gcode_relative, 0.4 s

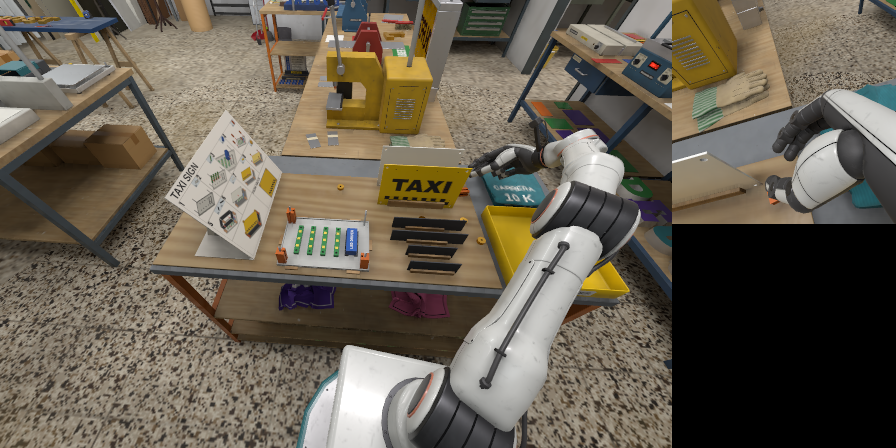R 833 -172 111, 2 71 -70, 92 -29 -26, 33, tips 21 39 176, 33 94 178, 9 93 178, -14 57 94, -30 56 85. Base. Head 11 51. Camera 17 170 709, 62 13 -78, 20 -98 0

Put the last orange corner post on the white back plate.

G91 G1 X-7.6 Y6.0 Z-8.7 A-8.5 B-4.5 C13.7 S33.2
